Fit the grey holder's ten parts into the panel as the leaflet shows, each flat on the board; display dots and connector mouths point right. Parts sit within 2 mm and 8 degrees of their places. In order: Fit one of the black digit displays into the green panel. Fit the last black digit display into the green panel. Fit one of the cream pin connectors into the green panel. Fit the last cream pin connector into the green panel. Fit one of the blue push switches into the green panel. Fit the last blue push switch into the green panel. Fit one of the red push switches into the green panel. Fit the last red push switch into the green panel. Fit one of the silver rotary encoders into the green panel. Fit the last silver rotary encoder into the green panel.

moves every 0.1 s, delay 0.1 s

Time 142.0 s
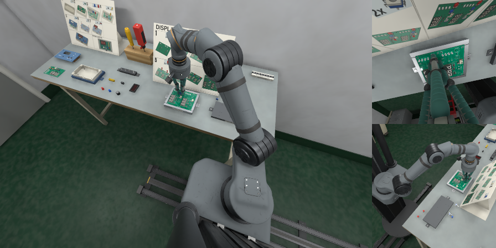C562 R492650385500600500599500516016e523564336

R500502499
R500502500
hold
hold
R499502500500498500500
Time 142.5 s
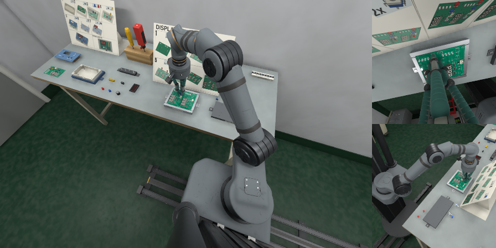C562 R492650385500600500599500516016e523564336

hold
R499502499500500500500
R500502499500503500500
hold
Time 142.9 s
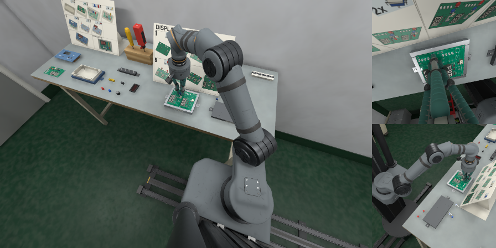C562 R492650385500600501599500516016e523564336

R501502501
R500502501499498500500
R499501501500496499500
R498501500500499499500
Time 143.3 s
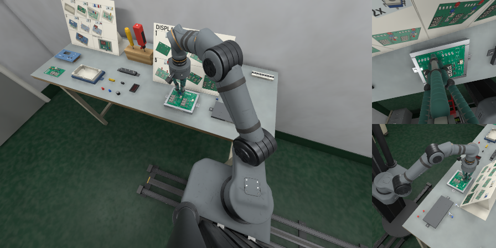C562 R492650385500600500598500518016e523565336

R499501499500502500500
R501501499500503501500
hold
R501500500500499500500
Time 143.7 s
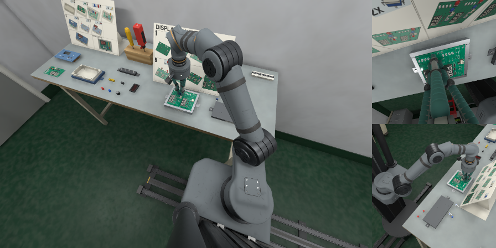C562 R492650384500600500599500515016e523564336

R501500501500497499500
R500500501
R500501500500500500500
R500501500500501500500
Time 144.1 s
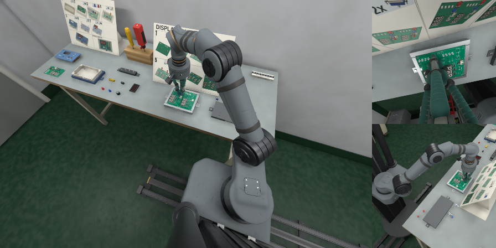C562 R492651385500600500598500517016e523565336

hold
R500500500
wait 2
R500500500
R500501500
hold
R500501500
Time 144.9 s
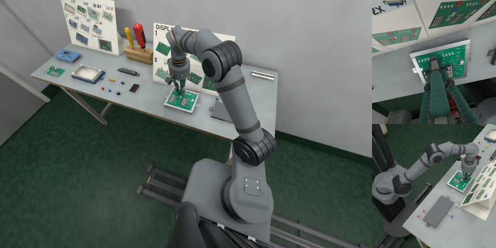C562 R491651385501600500599499517016e523565336

hold
R500502500500500500510
R500502500500500500506
hold
hold
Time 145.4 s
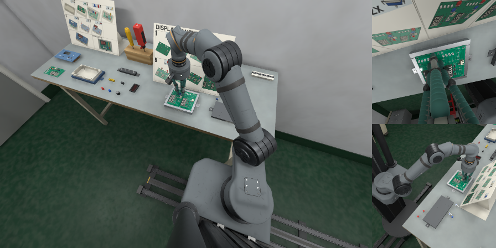C562 R492651385501600500599499517022e523565336

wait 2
R500499500
R500497500
R500494500
R500491500
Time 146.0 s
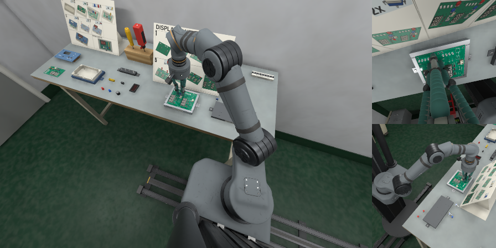C562 R492650384501600500599499517022e523564336

R501490500
R503489500501500501500
R510484498508498503500
R519480496516495505519
